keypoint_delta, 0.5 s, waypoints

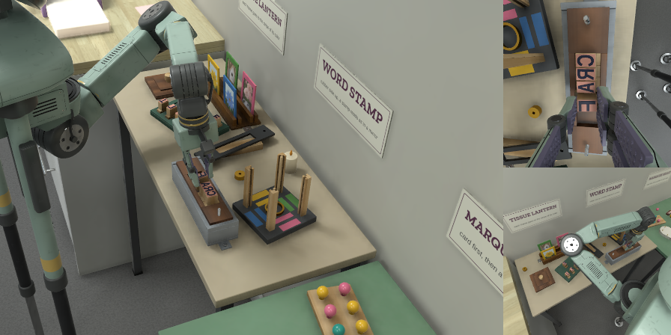R -68 884 1072, 10 99 4, -91 11 -40, 24. Base. Camera 990, 3 63 78, 100 -5 0

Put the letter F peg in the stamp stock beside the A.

R507509502484504492495499497
